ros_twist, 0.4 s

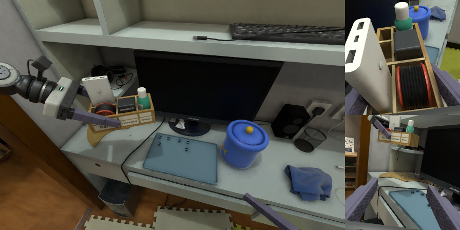R 282 -119 189, 50 87 0, 87 -50 0, 93. L 448 287 302, 40 -72 -57, -87 -49 0, 96. Base. Head 14 42. Camera 152 20 606, 72 18 -67, 24 -97 0

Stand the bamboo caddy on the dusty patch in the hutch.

right_twist: {linear: {x: 0.000, y: 0.000, z: 0.000}, angular: {x: 0.00, y: 0.00, z: 0.00}}
right_gripper: {position: 0.093}
left_twist: {linear: {x: -0.013, y: 0.137, z: 0.220}, angular: {x: 0.01, y: 0.00, z: 0.55}}
left_gripper: {position: 0.086}
cmd_vel: {linear: {x: 0.000, y: 0.000}, angular: {z: 0.000}}
head: {pan: 0.00, tilt: 0.00}
